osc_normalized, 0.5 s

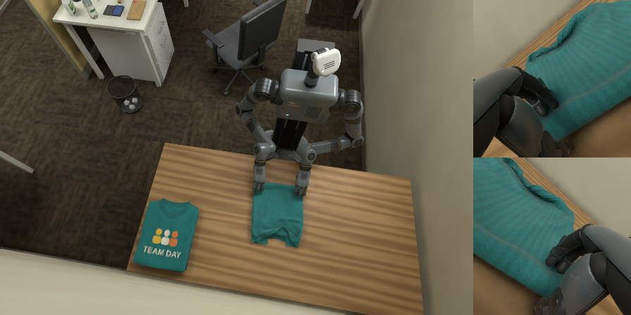R 465 -163 23, 21 1 -98, 98 5 21, 46, tips 17 16 123, 26 78 124, 6 78 124, -15 78 121. L 455 48 26, 20 -1 -98, -98 -2 -20, 46, tips 17 -16 123, 26 -78 125, 6 -78 124, -15 -78 121. Base. Camera 1005 -209 1557, -41 -7 -91, -16 99 0

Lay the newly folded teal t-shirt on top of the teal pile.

[-0.004, 0.001, -0.008, -0.002, -0.057, 0.001, 0.07, -0.002, 0.009, 0.002, 0.001, -0.010, 0.000, 0.000, -0.012, 0.000, -0.001, -0.007, 0.000, -0.001, -0.001, -0.007, 0.009, -0.026, 0.000, 0.08, 0.000, -0.013, 0.000, 0.001, 0.013, 0.000, 0.000, 0.009, 0.000, -0.001, 0.013, 0.000, 0.000, 0.000, 0.000]
